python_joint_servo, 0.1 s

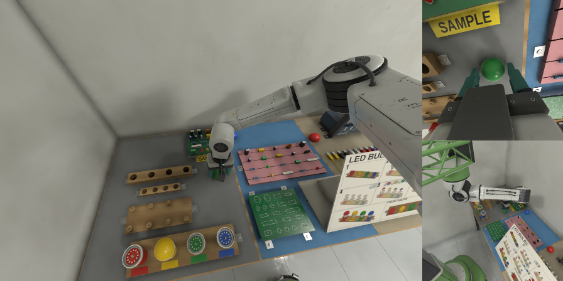R joints 51 84 -125 94 -100 55 -108, 744 -47 28, 0 0 -100, -41 -91 0, 65. Torso joints 540. Base. Camera 506 152 617, 53 -35 -77, -55 -83 0
arm.servo_j([0.887, 1.475, -2.186, 1.644, -1.738, 0.969, -1.876])
arm.gripper.move(0.065)
torso.move(0.540)
base.move(0.000, 0.000, 0.000)

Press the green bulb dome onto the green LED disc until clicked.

arm.servo_j([0.882, 1.459, -2.194, 1.628, -1.747, 0.959, -1.879])
